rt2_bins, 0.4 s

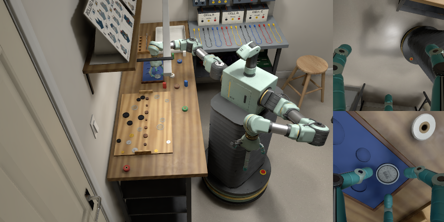R 167 -710 50, -1 0 -100, 49 87 0, 64, tips 0 -41 143, 35 20 141, -35 19 142. L 404 304 213, 0 0 -100, 0 -100 0, 142, tips 0 82 147, 71 -41 147, -71 -41 147. Base. Camera 1246 760 1451, -43 -56 -71, -75 66 -6

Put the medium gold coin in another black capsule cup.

0 129 130 139 128 128 130 151 128 130 126 125 126 124 131 126 124 128 128 128 128 128 128 0 128 128 128 128 128 128 128 128 128 128 128 128
